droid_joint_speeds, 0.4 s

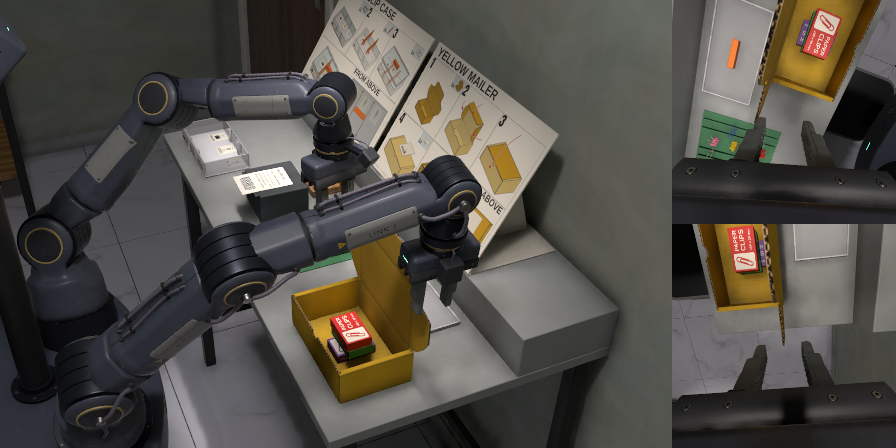R joints 6 37 8 42 -20 102 -94, 567 -324 216, -1 9 -100, 100 0 -1, 40. L joints -24 49 24 46 -31 98 -35, 531 -34 207, 0 -6 -100, -97 -24 1, 41. Torso joints 382. Base. Camera 35 -1172 1073, 33 74 -58, 92 -40 0

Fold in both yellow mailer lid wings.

[0.00, 0.00, 0.00, 0.00, 0.00, 0.00, 0.00, 0.64, 0.00, 0.27, 0.04, -0.62, -0.09, 0.27, -0.78, 0.63, 0.000, 0.000, 0.000, 0.000]
